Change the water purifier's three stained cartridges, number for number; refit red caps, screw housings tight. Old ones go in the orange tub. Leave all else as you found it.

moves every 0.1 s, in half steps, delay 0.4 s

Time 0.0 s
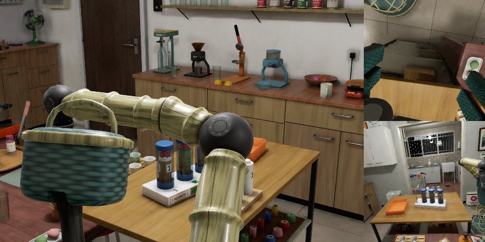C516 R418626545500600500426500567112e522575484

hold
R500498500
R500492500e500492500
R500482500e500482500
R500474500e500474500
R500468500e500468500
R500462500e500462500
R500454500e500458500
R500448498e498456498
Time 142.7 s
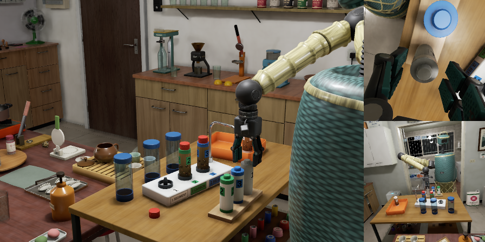C516 R554641618500600500416500555061e654533660

R500498500500500500460
R500500500500500500460
R498500500500500500460
R498500498500500500460
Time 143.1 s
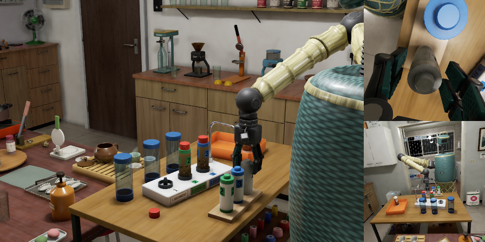C516 R554646618500600500416500555061e652535661

R500498498500500500490
R500498498500500500490
R500500500500500500490
hold
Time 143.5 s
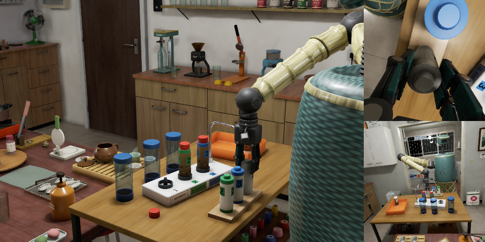C516 R554646618500600500416500555040e653535661

hold
hold
hold
R498478498
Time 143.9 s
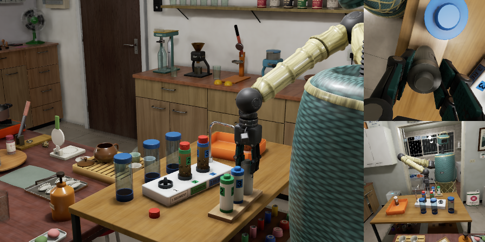C516 R554646618500600500416500555040e653535661

R498456500
R498434500
R492426498e519472485
R461434501e483474491
R428456502
R402472501
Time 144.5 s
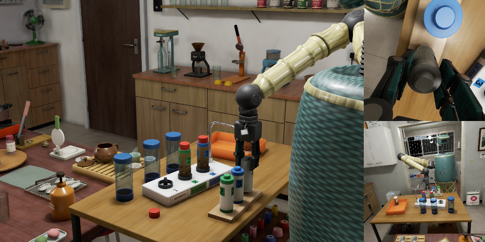C516 R554641618500600500416500555040e654532660

R390480501
R388484501
R390488501
R390490501
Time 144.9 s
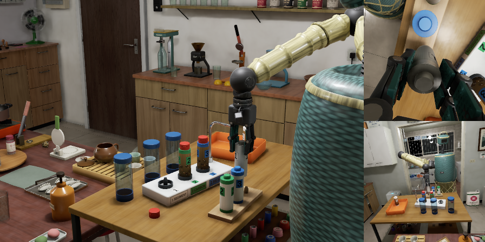C516 R546628618500600500416500555040e650527657

R387492503
R387494503
R390496501
R394502502
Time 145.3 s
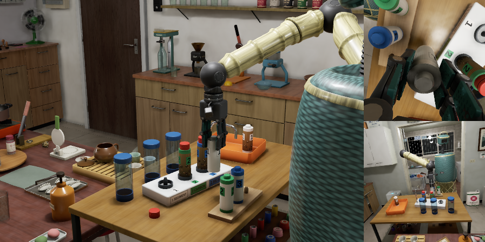C516 R522624619501600500416501555040e628524655

R406512502502500502500
R436522502
R471530502
R493520503
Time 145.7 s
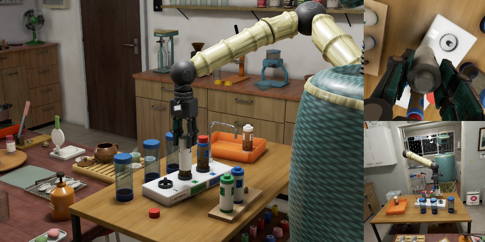C516 R498622619501600499416501555040e606526652

hold
hold
hold
R500508498
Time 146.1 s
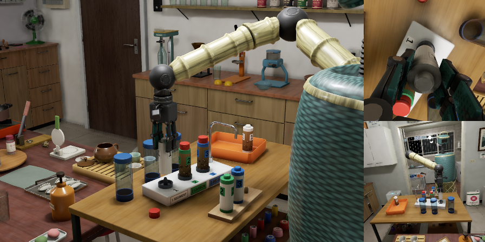C516 R483627619501600500416501555040e593530649

R502518498
R502520500
R500518500
R500520500
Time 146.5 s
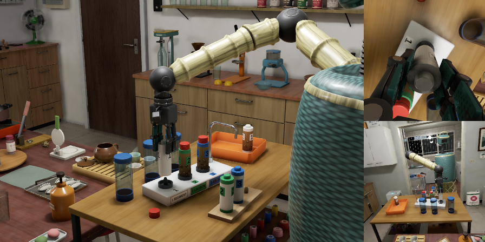C516 R483628619500600500416500555040e593531649

R500520500
R500520498
R500528498
R500534498
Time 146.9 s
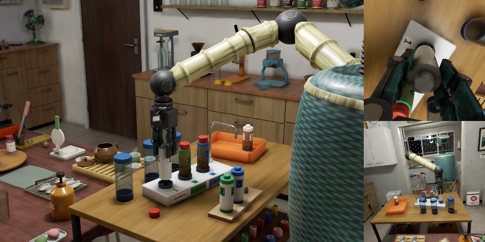C516 R483632619500600500416500555040e592533649

R500534498
R500534498
R500532498
R500530498
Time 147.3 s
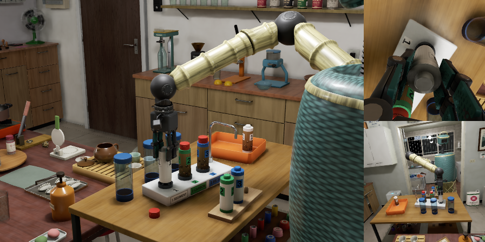C516 R483635619500600501416499555040e591534650

R500528498
hold
hold
R500520498
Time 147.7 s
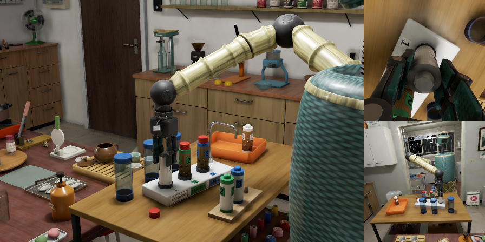C516 R483639620500600501416499555040e590536650

R501510496
R501504496
R501498496
R501496496
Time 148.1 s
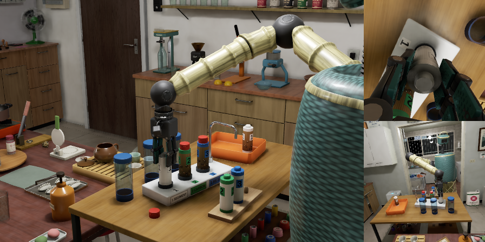C516 R483639620500600501416499555040e590536650

hold
hold
R500498498500500500500
hold
hold
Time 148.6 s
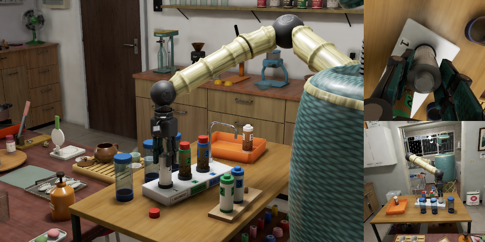C516 R483639620500600501416499555040e590536650

hold
R500498498500500500521
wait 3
R500492500
R500470498498500500500
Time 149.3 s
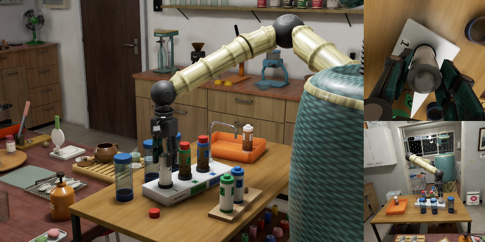C516 R483639620500600501416499555054e590536650

R502446498498500500492
R504428503
R512428512
R534448537
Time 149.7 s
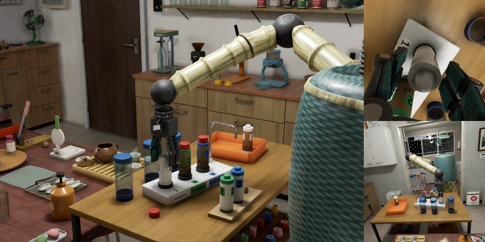C516 R483638619500600500416499555061e591536650

R556476558
R566494568
R560502561
R543502543
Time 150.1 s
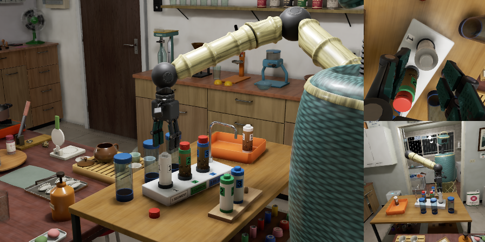C516 R485623621499600500416499554053e595530650

R524502523
R510502510
hold
hold
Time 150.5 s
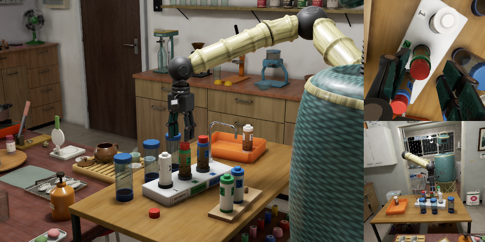C516 R498622635499600500416500555053e611529655

hold
R499520496
R497540495
R496544497
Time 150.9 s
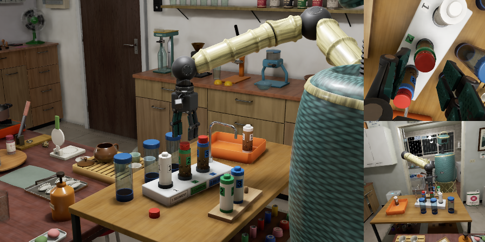C516 R501622637500600500416500555053e615530656

R498530500
R502514498
R502504498
hold
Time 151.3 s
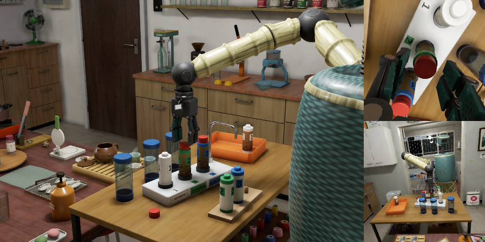C516 R500628637500600500416500555053e613532656

R498500500500500500460
R498500500500500500460
R500500498500500500460
R500500498500500500466
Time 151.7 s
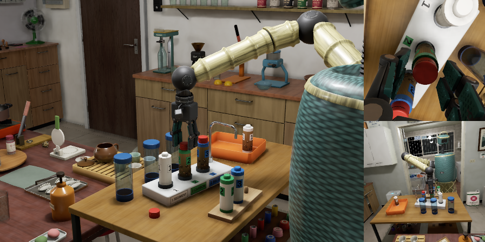C516 R501631637500600500416500555053e612533657

hold
hold
R500490498
R500478498
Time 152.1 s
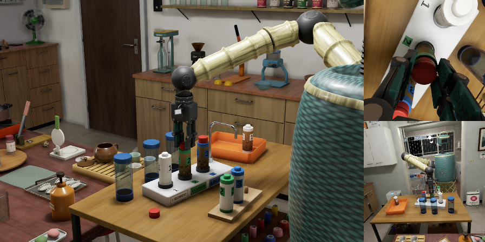C516 R500631637500600500416500555034e612533657

R500472498
R500474500
R500486500
hold
hold
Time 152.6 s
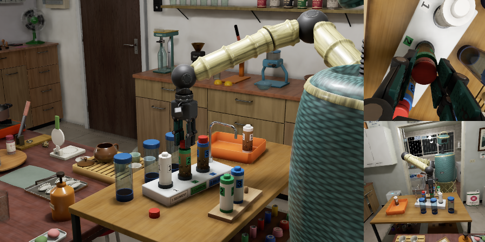C516 R500628637500600500416500555034e613533657

R499478496
R501458486
R503464454
R505490422
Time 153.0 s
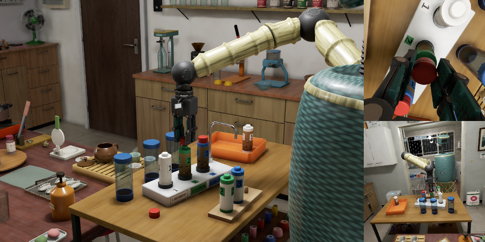C516 R500626637500600500416500555034e614531656

R503510403
R502524396
R506534397
R506538397
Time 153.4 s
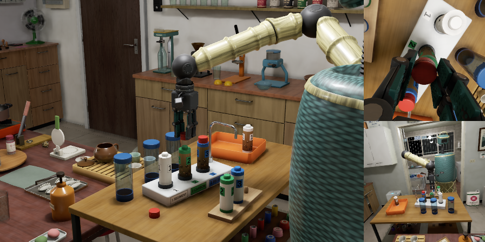C516 R501620630500600500416500555034e614528655

R505538399
R505540399
R505544399
R505548401
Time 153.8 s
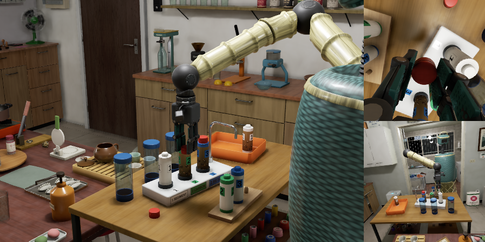C516 R502625607500600501416500555034e607524651

R505556409
R506566418
R504580429500500500500
R503588444
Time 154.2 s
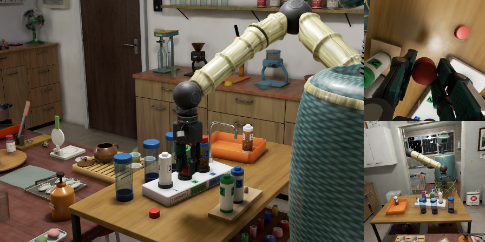C516 R503635585500600500416500555034e594524646

R503592464
R502586480
R501562494
R500540498
